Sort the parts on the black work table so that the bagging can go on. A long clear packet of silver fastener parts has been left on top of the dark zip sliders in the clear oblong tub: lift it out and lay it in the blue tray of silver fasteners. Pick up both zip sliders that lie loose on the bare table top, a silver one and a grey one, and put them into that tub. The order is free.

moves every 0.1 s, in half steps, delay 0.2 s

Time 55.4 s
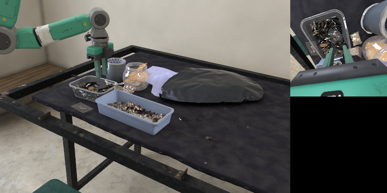C526 R462609521502600500554499584028e377566499

R591502429497490496500
R591502429497490494500
R591502429497492494500
R589502430497492494500
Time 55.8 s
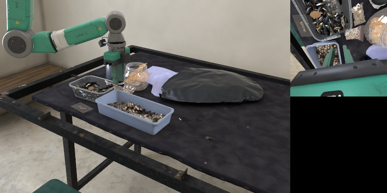C526 R481609506505600498548499588028e391570501

R591502431497492494500
R591502429497492494500
R591502429497492494500
R591502429497492494500
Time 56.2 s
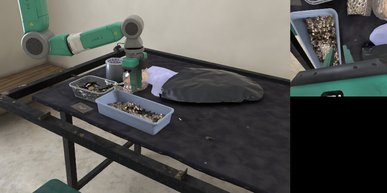C526 R497609494508600498544498590028e408571503

R591502429495492493500
R591502429495492493500
R591502429497492494500e587474483
R591502429497492494500
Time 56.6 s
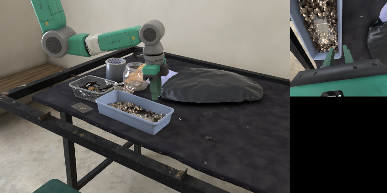C526 R518610478513599496538498593028e426569504

R592502427495492493500
R591502431495492493500
R587502432497492494500
R581500435497492494500
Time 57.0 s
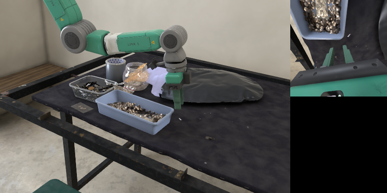C526 R536611463517599496532499595028e444562500

R571500444497494496500
R560500455497494496500
R547502465
R534502472499498496500
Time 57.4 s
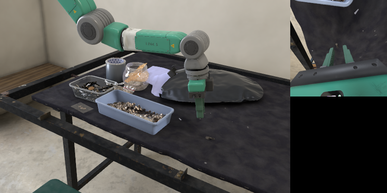C526 R552611451519598495527499596028e461551492

R518500484498498498500
R507500495
hold
hold
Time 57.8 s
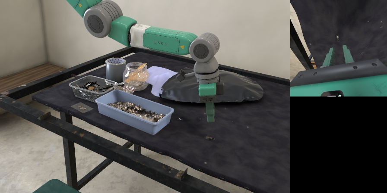C526 R558611447521598495525499597028e468544487

hold
hold
hold
hold
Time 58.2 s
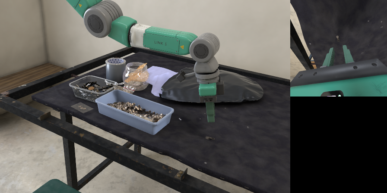C526 R558611447521598495525500597028e468544487

hold
R500534500500506500497
R502568502500512500500
R500578502500510500500
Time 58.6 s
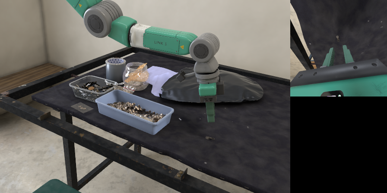C526 R558611447522598495525500597027e468544487

R500566500500506500500
R500550498
R500536500500502498500
R500518500
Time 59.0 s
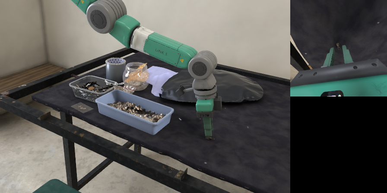C526 R558625447521598494531500595025e471539484

R500508500
hold
hold
hold
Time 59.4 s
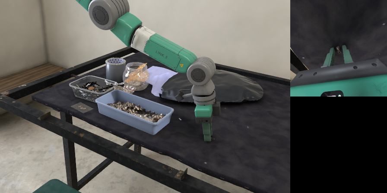C526 R558629447521597494532499595025e473536482

R500500502500500500475
hold
hold
hold
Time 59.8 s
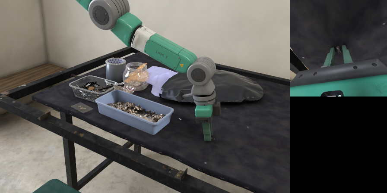C526 R558629447521597493532499595013e473535481

hold
hold
hold
hold
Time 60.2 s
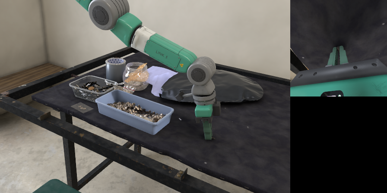C526 R558629447522597494532499595009e473536482

R500474498500500502507
R498444498
R498412502500502500500
R491402507500504500500
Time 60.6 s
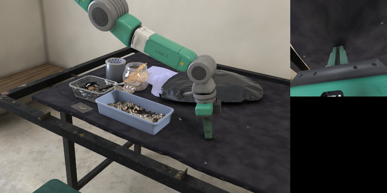C526 R558626447521598493532500595009e472537482

R467418526500504500500
R436448548500506500500
R409480565500506502500
R405498569500506502500
